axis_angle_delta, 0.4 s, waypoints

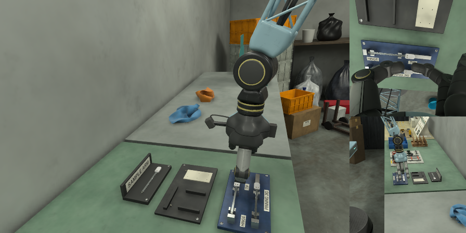R 614 -84 66, 10 1 -100, 20 -98 1, 13, tips 0 -19 157, 30 122 160, 0 18 160, -30 120 162. Camera 494 440 440, 47 -81 -36, -88 -48 -8

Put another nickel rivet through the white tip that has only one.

position: -0.3 0.8 3.5; rotation: 0.18 -0.98 -0.09 18.2; gripper: 4.1; thumb: 0.0 -1.4 0.2; index: 0.0 0.4 -0.4; middle: 0.0 1.3 0.0; ring: 0.0 0.5 -0.4
